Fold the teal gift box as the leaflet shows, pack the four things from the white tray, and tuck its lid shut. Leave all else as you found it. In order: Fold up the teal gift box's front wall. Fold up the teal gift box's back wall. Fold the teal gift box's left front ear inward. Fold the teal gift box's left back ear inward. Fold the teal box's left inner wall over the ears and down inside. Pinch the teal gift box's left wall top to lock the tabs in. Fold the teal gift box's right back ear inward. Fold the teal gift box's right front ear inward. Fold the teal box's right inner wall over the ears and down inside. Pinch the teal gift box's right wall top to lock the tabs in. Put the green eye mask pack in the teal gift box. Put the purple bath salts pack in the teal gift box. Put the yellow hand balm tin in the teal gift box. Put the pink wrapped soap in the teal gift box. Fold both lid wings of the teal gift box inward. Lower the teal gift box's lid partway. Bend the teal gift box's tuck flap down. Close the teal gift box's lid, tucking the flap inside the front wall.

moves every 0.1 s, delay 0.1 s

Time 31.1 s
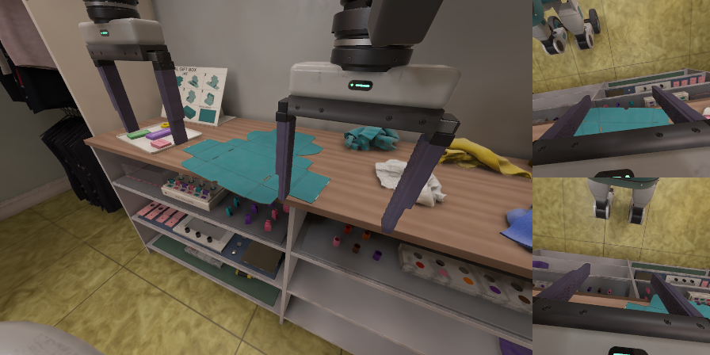C533 R523546300500600500411500545128e579493251 L446535341500600500411500545128e398489286 E526534

hold
R500498500 L500498500
R500493500e500493500 L500493500e500493500
R500487500e500486500 L500487500e500486500
R500481500e500481500 L500481500e500481500
R500476500e499479500 L500476500e501479500
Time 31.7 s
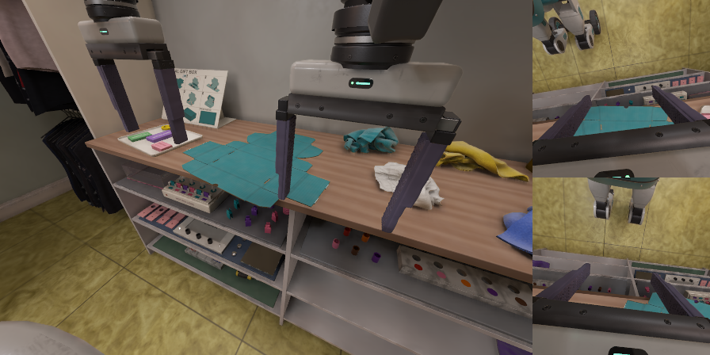C533 R523546300500600500411500545128e578494251 L446535341500600500411500545128e399490286 E526534

R500474500e499478500 L500474500e502477500
R500478500e500479500 L500478500e501478500
R500480500e500479500 L500481500e500480500
R500481500e500480500 L500481500e500480500
R500480500e500480500 L500480500e500480500
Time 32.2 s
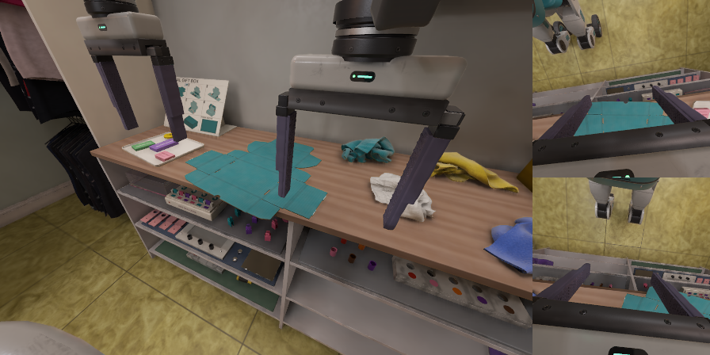C533 R523545300500600500411500545128e578493251 L446534341500600500410500545128e399489286 E526534

R500480500e500480500 L500480500e500480500
R500481500e500480500 L500481500e500480500
R500481500e500480500 L500480500e500480500
R500481500e500480500 L500480500e500480500
R500480500e500480500 L500480500e500480500
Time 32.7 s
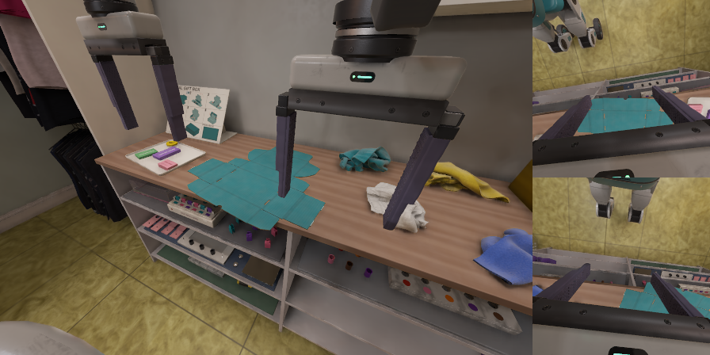C533 R523545300500600500411500545128e578493251 L446533341500600500411500545128e399489286 E526534

R500481500e500480500 L500481500e499481500
R500484500e501482501 L500485500e498482501
R500491500e502487501 L500491500e498487501
R500497500
hold
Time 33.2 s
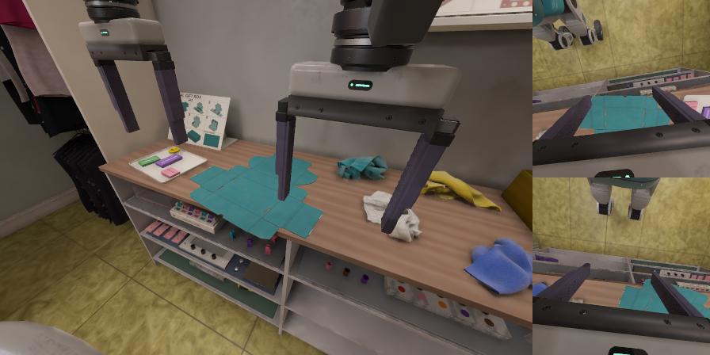C533 R523547300500600500411500545128e579493251 L446535341500600500411500545128e398489286 E526534

hold
hold
hold
B500500501
L500500500 B500500506
B500500514
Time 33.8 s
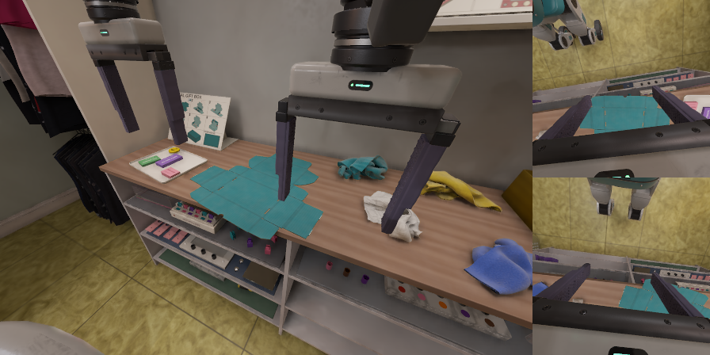C533 R523546300500600500411500545128e579493251 L446535341500600500411500545128e398489286 E526534

B500500524
L499500500 B500500532
B500500540
R499500500 L499500500 B500500547
B500500554
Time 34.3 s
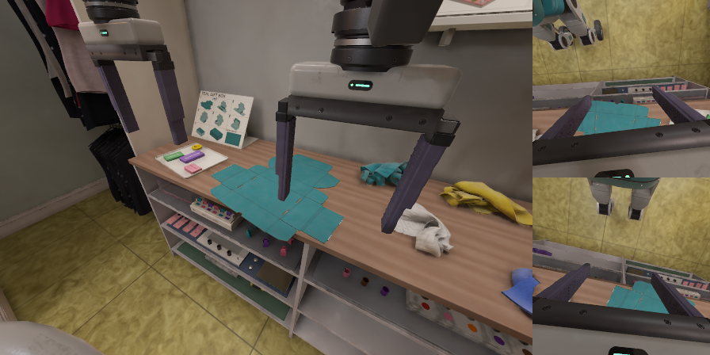C533 R523546300500600500411500545128e578493251 L445535341500600500411500545128e398489286 E526534

L499500499 B500500560
B500500565
B500500570
B500500574
L499500500 B500500577
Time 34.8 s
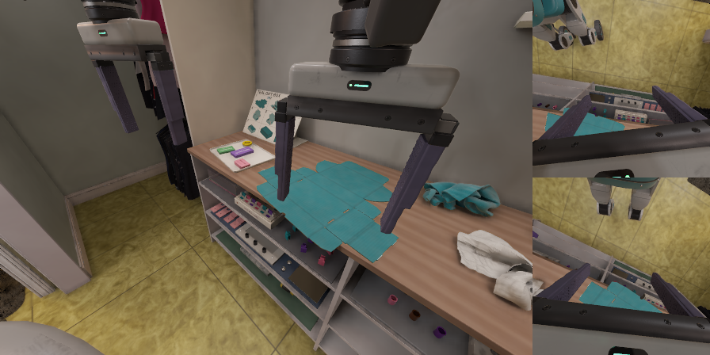C533 R522546300500600500411500545128e579493249 L445535340500600500410500545128e400489289 E526534

B500500579
B500500581
B500500581
B500500580
B500500579
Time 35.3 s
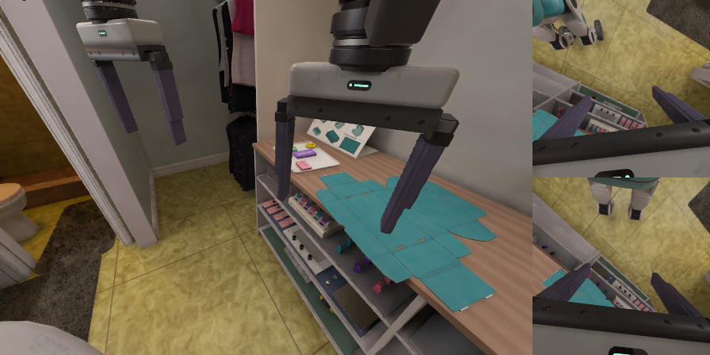C533 R522546300500600500411500545128e580493249 L445535340500600500410500545128e400489289 E526534

B500500577
B500500573
B500500569
B500500564
B500500558
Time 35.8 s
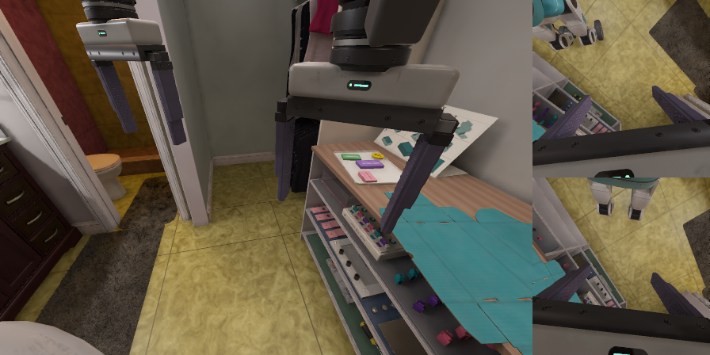C533 R522546300500600500411500545128e579493249 L445535340500600500411500545128e400489288 E526534

L501499500 B500500552
B500500545
L501500500 B500500538
B500500530
B500500521
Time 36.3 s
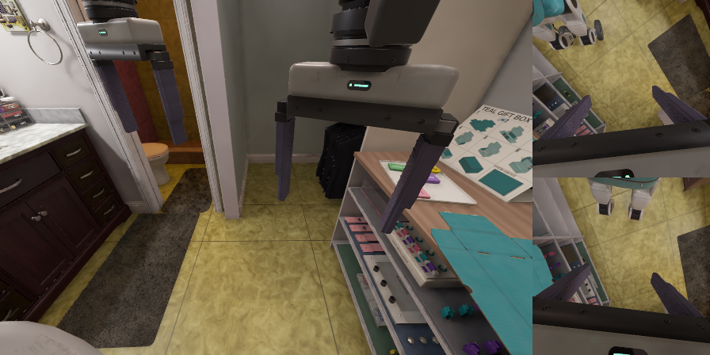C533 R522546300500600500411500545128e579493250 L445535340500600500411500545128e399489287 E526534

R501500500 L501500500 B500500512
B501500505
R501500500 B507500501
L501500501 B517500500
B529500500
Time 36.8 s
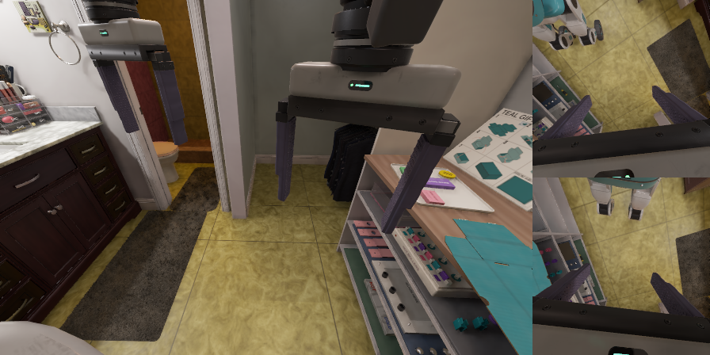C533 R523546300500600500411500545128e579493252 L446535341500600501411500545128e399489287 E526533

B540500500
B549500500
B556500500
B561500500
B563500501
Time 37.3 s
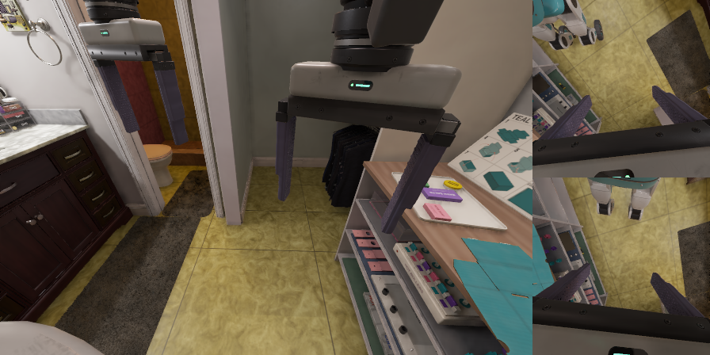C533 R523546300500600500411500545128e577493248 L446535341500600500411500545128e397489283 E526534

B564500501
B563500500
B560500500
B554500500
B546500500
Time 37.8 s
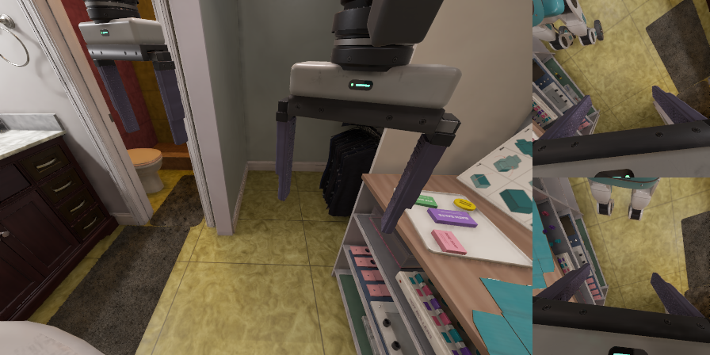C533 R523546300500600500411500545128e577493248 L446535341500600500411500545128e397489283 E526534

B537500500
B527500500
B516500500
hold
B501500495
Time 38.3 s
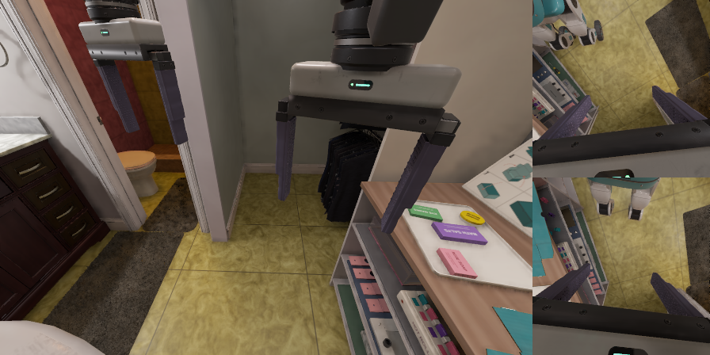C533 R523546300500600500411500545128e578493250 L446535341500600500411500545128e398489286 E526534

B501500486
B504500476
B506500468
B508500460
R501500500 L501500500 B509500452
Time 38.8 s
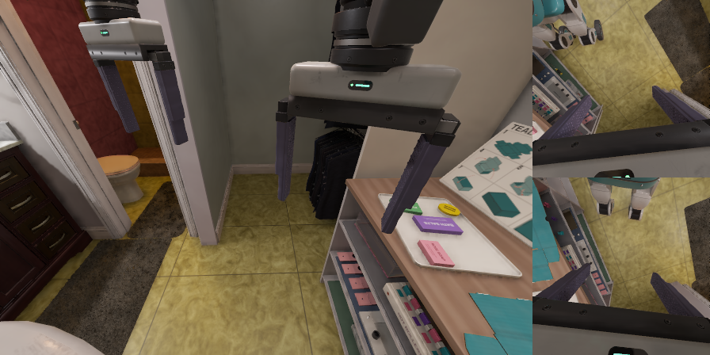C533 R523546300500600500411500545128e579493251 L446535341500600500411500545128e399489286 E526534

B509499445
B510499439
R501500499 B511499434
B512500429
B513499425
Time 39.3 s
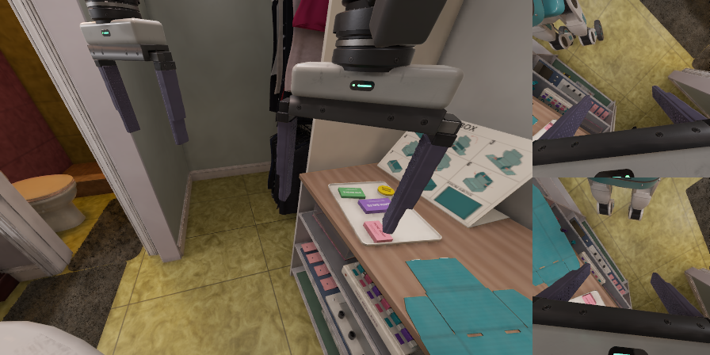C533 R523546300500600500411500545128e578493253 L446535341500600500411500545128e397489283 E526534

L501500500 B513499422
B513499420
B514499420
B514499420
B513499420
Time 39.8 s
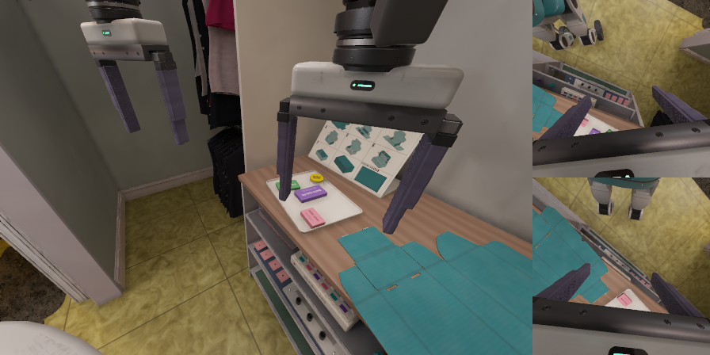C533 R523546300500600500411500545128e577493253 L446535341500600500411500545128e396489283 E526534

B513499422
B513499426
B512499430
B511499434
B510500440
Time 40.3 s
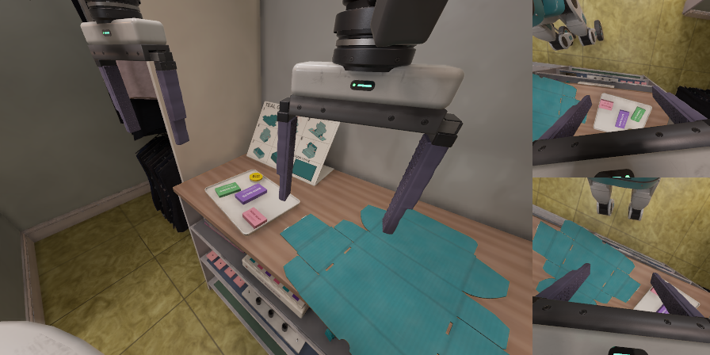C533 R523546300500600500411500545128e578493253 L446535341499600500411500545128e397489283 E526534

B509500447
L499500500 B507500454
B506500461
L499499499 B505500469
R499500500 B504500478
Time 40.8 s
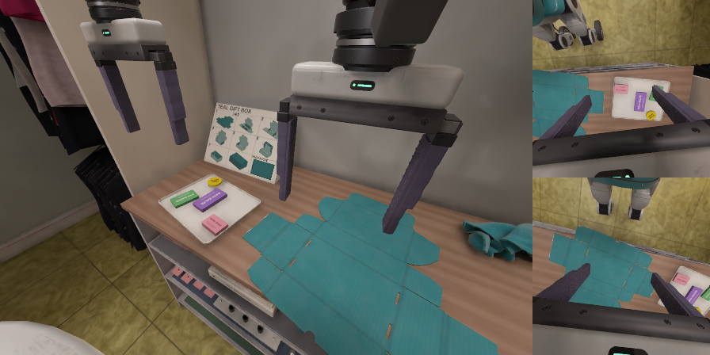C533 R523546300500600500411500545128e578493252 L446535341499600500411499545128e398489285 E526534

B503500487
L498501500
R499500500
hold
hold
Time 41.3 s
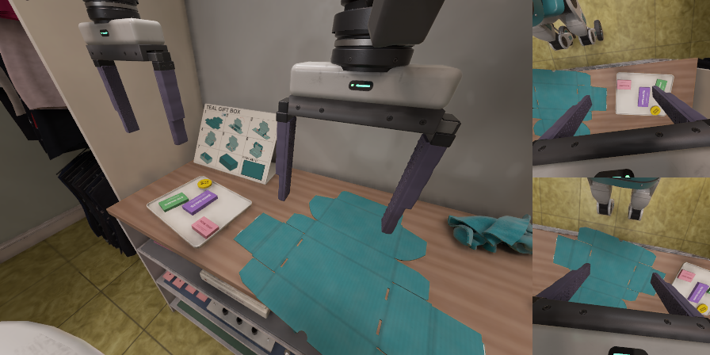C533 R523546300500600500411500545128e579493251 L446535341500600500411500545128e398489286 E526534

hold
E498503
E484520
E463546
E446566
E446567
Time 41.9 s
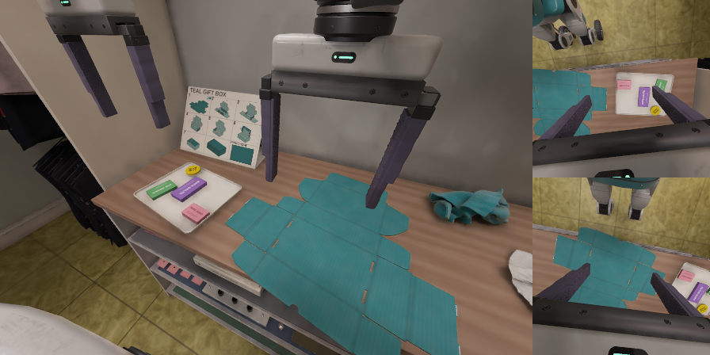C542 R514543303500600500406500533128e575490262 L432532335500600500406500533128e392486275 E519542

E462547
hold
hold
hold
hold
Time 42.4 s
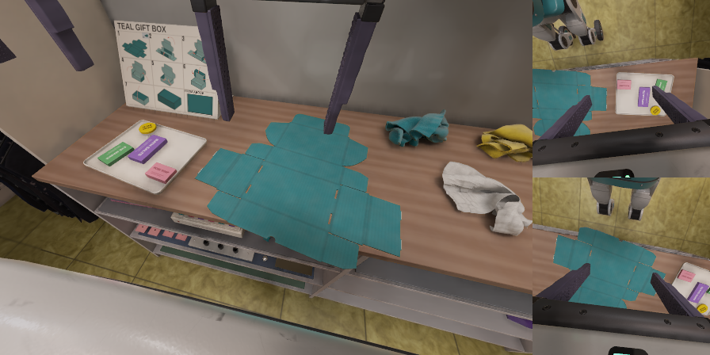C551 R504540307500600500402500521128e570486274 L419528327500600500402500521128e387482262 E511552

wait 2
R517516512502512505460 L505503500500500500460
R535532525503525510460 L510505501500500500460
R544538530503530513460 L514505502500500500460
R542538530503530512460 L514506502
R540537529504529511460e547521485 L511506501500500500460
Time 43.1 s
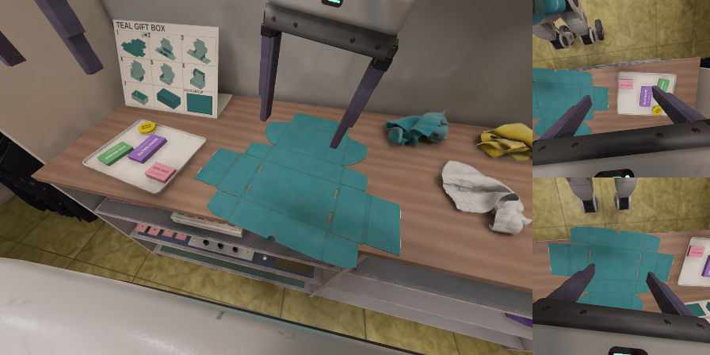C551 R516551315488599506414487549098e587493272 L422530327500600500402500521122e388482263 E511552

R541536529504529511460e543521482 L511506501500500500460
R543536530504529512460e539523482 L513506501500500500460
R543537531504529512460 L513506501500500500460
R543537530504529511500 L512506501500500500460
R543536530504529511500 L511506501500500500479
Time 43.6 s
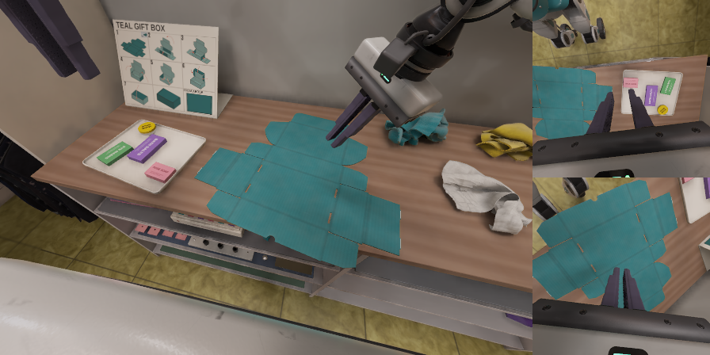C551 R539571332474594523457467584000e610505263 L429534328499600500402499521021e390480265 E511552

R543535531504529512500 L511506501
R544536531504530512500 L512506501
R544537530504529511500 L512506501
R541538528504527510500e508517495 L512506501e501502507
R530542520503519507500 L512506501e500504508
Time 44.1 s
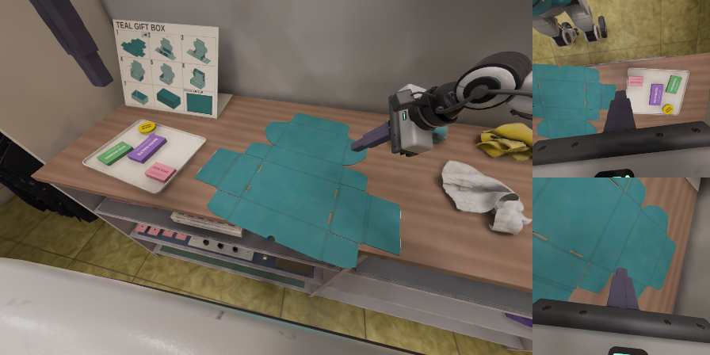C551 R563592348473585545516458589000e621519256 L436537328499600500402499521000e393479267 E511552

R517542511502511504500 L510506501e501504507
R507527505 L506503501
R501509502500501500500
L500500500
hold
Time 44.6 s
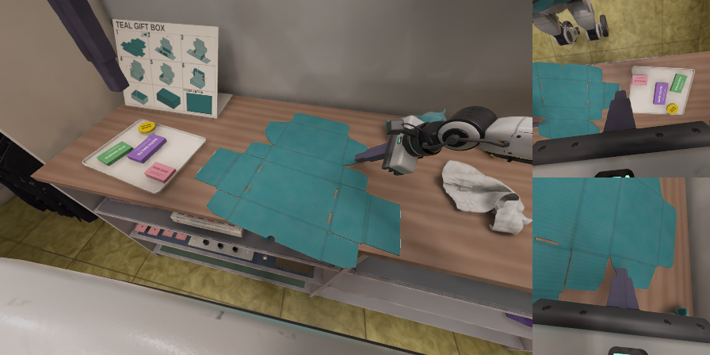C551 R572608354476582552537458583000e622526257 L440539329499600500402499521000e394480270 E511552

R500499500
hold
hold
R500499500
hold
hold
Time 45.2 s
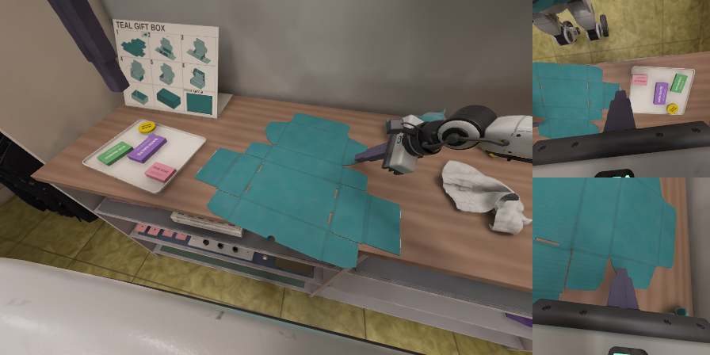C551 R572607354477582552536458583000e622526257 L440539329499600500402499521000e394480270 E511552

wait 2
L499501502501500499500
L496502506503500499500
L492504511504500499500
L489505515506500499500e493503494
L485507519508500498500e491503491
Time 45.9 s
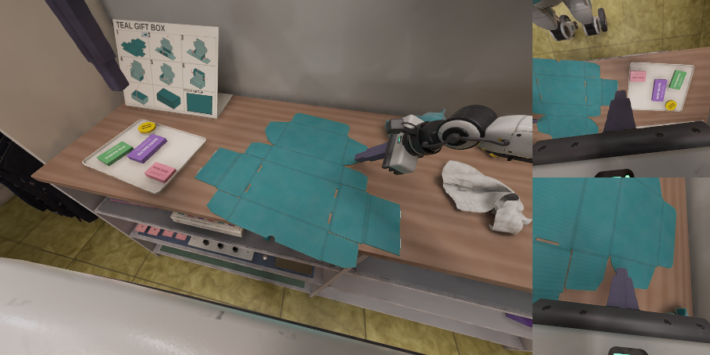C551 R572607354476582552536458583000e622526257 L438540332501600505402500521000e392481270 E511552

L482508522510501498500e488505490
L479509526512501498500e486508490
L476510528514502499500e485510489
L474511530515503499500e484512488
L473511531516504499500e483514488
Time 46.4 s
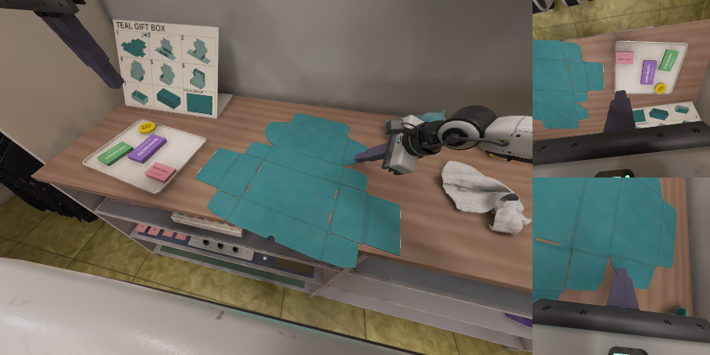C551 R572608354476582552536458583000e622526257 L427545346505596526403499523000e385485265 E511552

L472512532517505500500e482517488
L474514532518507501500e482520488
L477515531519509502500e482522488
L482515529520511502500e482525488
L489515527521513502500e483527490
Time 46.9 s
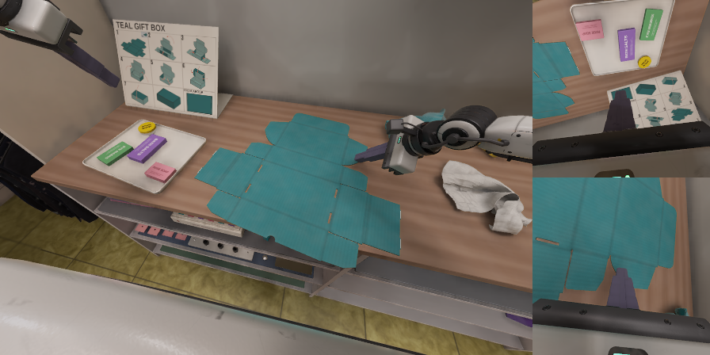C551 R572608354476582552536458583000e622526257 L413553363510583555407489534000e376495258 E511552

L498515525522515503500e484530492
L508513522523517504500e485532493
L517509520525519504500e487535496
L525502519528520505500e489538499
L530494518532521508500e492541503
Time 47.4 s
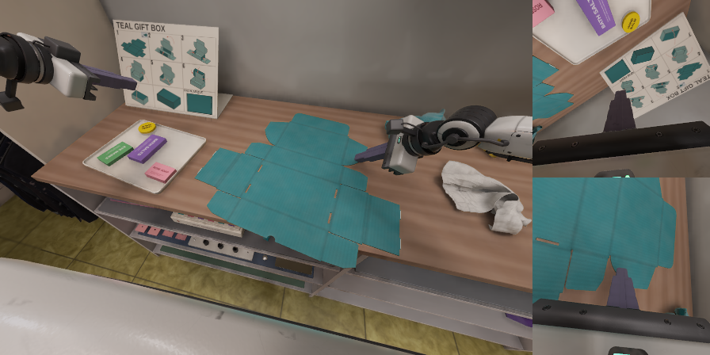C551 R572608354476582552536458583000e622526257 L418560377531549581425460553000e366517254 E511552

L532486517535520511500e495542507
L532480516537519514500e498540513
L533478513537518517500
L534480510536516520500
L537483507536515522500e509530524
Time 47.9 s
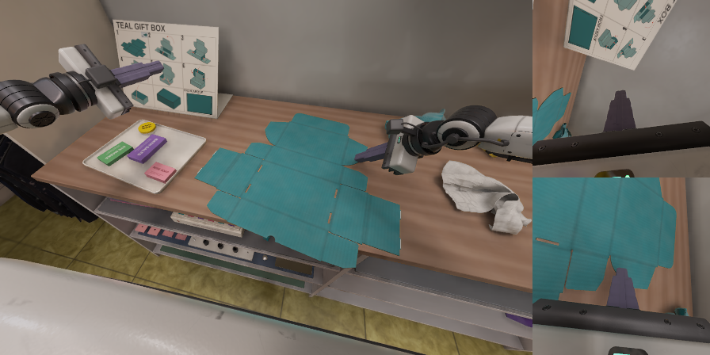C551 R572608354477582552536458583000e622526257 L434551384553507584457416534000e365534259 E511552

L543488503536516523500e512524527
L550493497536516524500e515520530
L556501490535517525500
L560507485534519526500
L561515481533520527500e521507532
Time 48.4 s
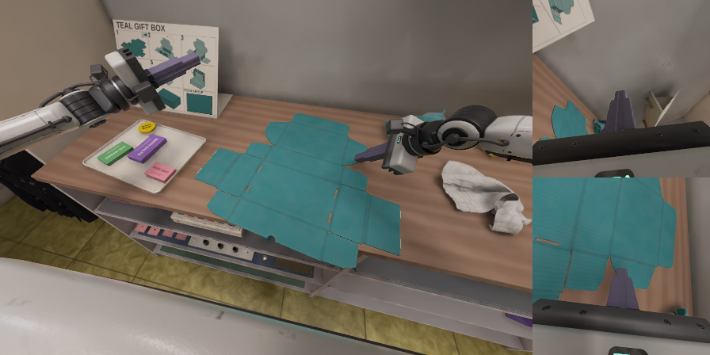C551 R572608354477582552536458583000e622526257 L461547382579487559502403475000e372548274 E511552

L559521477533521527500e521499531
L554527474532522527500e522497530
L547533474531522527500e523494529
L538537476529522527500e523490527
L529539478527523527500e523487524
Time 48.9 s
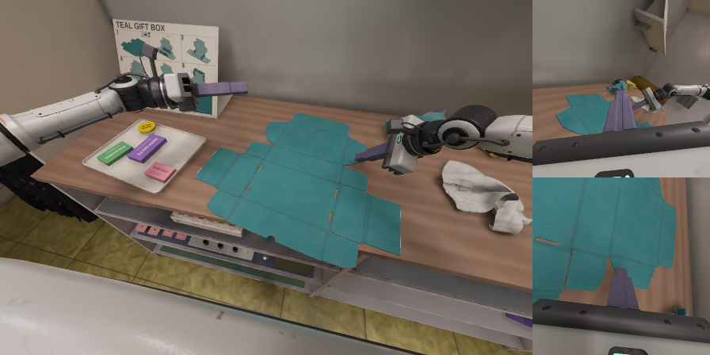C551 R572607354477582552536458583000e622526257 L491561369598509518520445419000e385548291 E511552

L519541482525523527500e524486523
L509539488523521526500e523484521
L500537493521520525500e521483517
L493532497519519525500e521481516
L487527501517517524500e518481512
